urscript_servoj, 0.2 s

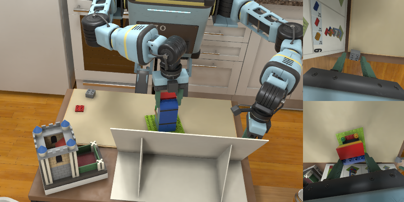R joints 120 4 -82 68 89 -97 -131, 560 18 143, 2 3 -100, -24 97 2, 62. L joints 120 39 -101 67 103 -75 -72, 638 288 51, 7 -17 -98, -99 13 -9, 44. Torso joints 403. Base. Camera 1503 -28 956, -76 -1 -65, -6 100 5
servoj([2.0905, 0.0733, -1.4370, 1.1817, 1.5619, -1.6862, -2.2777]) # right
rq_move(110) # right
servoj([2.0898, 0.6775, -1.7636, 1.1691, 1.7928, -1.3003, -1.2572]) # left
rq_move(152) # left
set_torso([0.403])
set_base([0.000, 0.000, 0.0000])

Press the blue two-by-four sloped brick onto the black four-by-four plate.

servoj([2.0865, 0.0722, -1.4349, 1.1774, 1.5631, -1.6882, -2.2811]) # right
rq_move(133) # right
servoj([2.0922, 0.6758, -1.7624, 1.1651, 1.7940, -1.3032, -1.2593]) # left
set_torso([0.402])
